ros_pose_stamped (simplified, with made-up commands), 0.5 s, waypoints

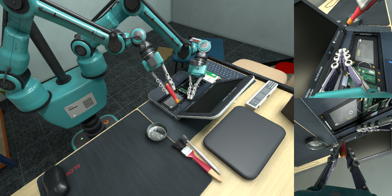R 517 322 143, 69 1 -72, 41 82 40, 20. L 566 421 51, 34 -75 -57, -91 -41 0, 0. Camera 876 -50 620, -58 40 -71, 65 75 -11
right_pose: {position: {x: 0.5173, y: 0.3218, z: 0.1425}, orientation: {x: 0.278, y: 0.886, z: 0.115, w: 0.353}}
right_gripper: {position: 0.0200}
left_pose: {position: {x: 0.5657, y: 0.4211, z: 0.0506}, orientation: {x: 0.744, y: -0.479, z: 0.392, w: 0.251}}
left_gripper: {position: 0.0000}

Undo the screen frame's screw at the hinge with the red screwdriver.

right_pose: {position: {x: 0.5178, y: 0.3260, z: 0.1390}, orientation: {x: -0.215, y: 0.902, z: -0.082, w: 0.364}}
right_gripper: {position: 0.0000}
left_pose: {position: {x: 0.5653, y: 0.4208, z: 0.0483}, orientation: {x: 0.745, y: -0.480, z: 0.388, w: 0.251}}
left_gripper: {position: 0.0001}
